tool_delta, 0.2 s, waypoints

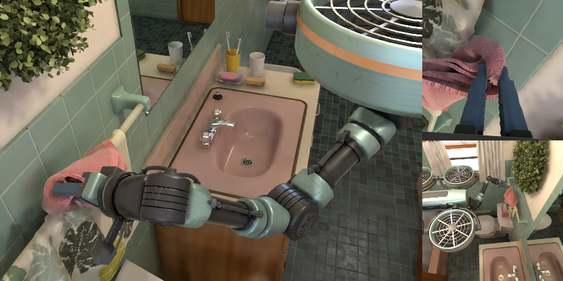R -249 488 436, -77 44 45, -57 -80 -19, 12. Camera 1781, -1 65 76, 100 1 0

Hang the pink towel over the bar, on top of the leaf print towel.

R502503504499501497494
